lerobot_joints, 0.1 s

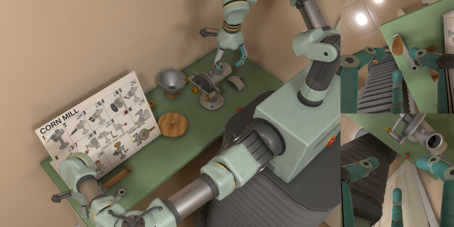R joints 118 24 -91 116 -97 107 -40, 370 -58 339, 0 0 -100, 13 -99 0, 68, tips 0 -42 146, 37 21 146, -36 21 147. L joints 26 93 -38 98 -116 93 -12, 336 581 124, 0 -1 -100, 99 17 0, 42, tips 0 29 147, 25 -15 146, -25 -14 146. Torso joints 384. Base. Camera -194 713 1227, 46 -41 -79, -66 -75 0
{"right_j1.pos": 118.1, "right_j2.pos": 24.2, "right_j3.pos": -90.9, "right_j4.pos": 116.2, "right_j5.pos": -96.7, "right_j6.pos": 107.1, "right_j7.pos": -40.2, "right_grip.pos": 48, "right_thumb_x.pos": 0.0, "right_thumb_y.pos": -41.9, "right_thumb_z.pos": 146.5, "right_index_x.pos": 36.9, "right_index_y.pos": 21.3, "right_index_z.pos": 146.4, "right_middle_x.pos": -36.4, "right_middle_y.pos": 21.1, "right_middle_z.pos": 146.8, "left_j1.pos": 26.4, "left_j2.pos": 93.4, "left_j3.pos": -38.3, "left_j4.pos": 98.4, "left_j5.pos": -115.9, "left_j6.pos": 92.8, "left_j7.pos": -11.8, "left_grip.pos": 29, "left_thumb_x.pos": 0.0, "left_thumb_y.pos": 29.4, "left_thumb_z.pos": 146.9, "left_index_x.pos": 24.7, "left_index_y.pos": -14.9, "left_index_z.pos": 146.1, "left_middle_x.pos": -24.9, "left_middle_y.pos": -14.1, "left_middle_z.pos": 146.5, "t1.pos": 383.6, "forward.pos": 0.0, "left.pos": 0.0, "turn_left.pos": 0.0}

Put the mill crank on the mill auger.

{"right_j1.pos": 118.1, "right_j2.pos": 24.2, "right_j3.pos": -90.9, "right_j4.pos": 116.1, "right_j5.pos": -96.7, "right_j6.pos": 107.1, "right_j7.pos": -40.3, "right_grip.pos": 48, "right_thumb_x.pos": 0.0, "right_thumb_y.pos": -42.2, "right_thumb_z.pos": 146.3, "right_index_x.pos": 36.5, "right_index_y.pos": 21.2, "right_index_z.pos": 146.3, "right_middle_x.pos": -36.2, "right_middle_y.pos": 20.9, "right_middle_z.pos": 146.1, "left_j1.pos": 24.8, "left_j2.pos": 91.8, "left_j3.pos": -40.2, "left_j4.pos": 97.8, "left_j5.pos": -115.9, "left_j6.pos": 88.6, "left_j7.pos": -9.7, "left_grip.pos": 30, "left_thumb_x.pos": 0.0, "left_thumb_y.pos": 29.4, "left_thumb_z.pos": 146.9, "left_index_x.pos": 24.3, "left_index_y.pos": -15.5, "left_index_z.pos": 146.0, "left_middle_x.pos": -25.7, "left_middle_y.pos": -13.3, "left_middle_z.pos": 146.3, "t1.pos": 383.6, "forward.pos": -0.1, "left.pos": 0.0, "turn_left.pos": 0.0}
